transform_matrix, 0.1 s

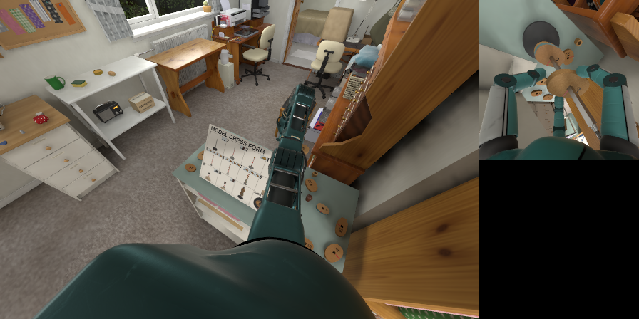R 642 92 994, 2 -42 -91, 4 -90 42, 59, tips 0 -33 152, 35 20 153, -34 20 152. Base. Head 32 52. Camera 94 40 1532, 52 32 -79, 53 -85 0
matrix: 0.999 0.043 0.022 0.642 0.049 -0.904 -0.424 0.092 0.001 0.425 -0.905 0.994; gripper: 0.059; thumb: 0.000 -0.033 0.152; index: 0.035 0.020 0.153; middle: -0.034 0.020 0.152
base: 0.000 0.000 0.000
head: 0.558 0.910

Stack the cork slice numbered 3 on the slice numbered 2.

matrix: 0.999 0.042 0.023 0.643 0.048 -0.894 -0.446 0.092 0.002 0.447 -0.895 0.995; gripper: 0.044; index: 0.029 0.017 0.152; middle: -0.029 0.016 0.151
head: 0.556 0.910
